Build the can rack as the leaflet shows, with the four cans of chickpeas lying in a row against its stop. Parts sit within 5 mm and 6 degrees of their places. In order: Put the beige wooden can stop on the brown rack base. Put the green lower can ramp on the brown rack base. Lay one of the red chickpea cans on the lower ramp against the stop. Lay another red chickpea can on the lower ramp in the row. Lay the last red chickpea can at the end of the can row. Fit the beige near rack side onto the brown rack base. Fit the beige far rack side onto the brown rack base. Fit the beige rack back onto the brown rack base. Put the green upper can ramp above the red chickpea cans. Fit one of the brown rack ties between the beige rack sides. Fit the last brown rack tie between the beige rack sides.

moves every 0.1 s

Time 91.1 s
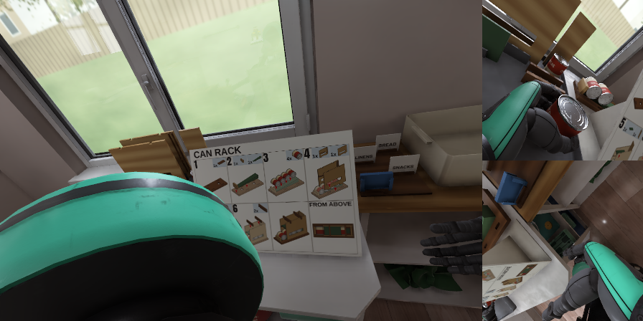C533 R564599306405521523527592528096t515488623i521606624m504606625r487607622l472604602e570576209 L417615359597524510510500401070t515496624i521408626m504413626r488414622l472418609e421594263 E563527

Lm500505500r500505500l500506500
Li500503500m499500500r500499500l500505500
Lr500498500l500506500
Li500502500m500498500l500501500
Li500503500
hold
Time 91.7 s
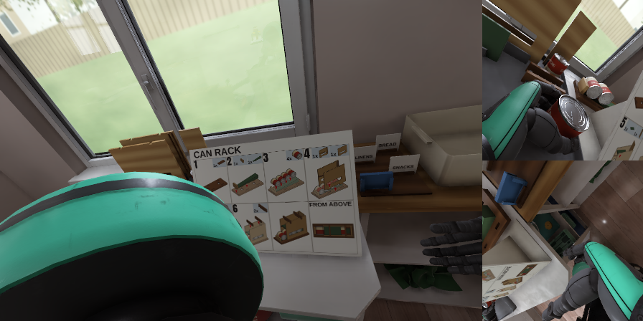C533 R564599306405521523527592528096t515488623i521606624m504606625r487607622l472604602e570576209 L417616359597524510510500401069t515497624i521413626m504413626r488414622l472422609e421594263 E563527

Li500503500
Li500503500
Li500503500
Li500503500
Li500503500
Lt500494500i500501499m500501499r500501500l500495500
Lt500485500i500505499m500504499r500502500
Lt501476499i500510499m500506499r500503500
Lt501476498i500512499r500503500
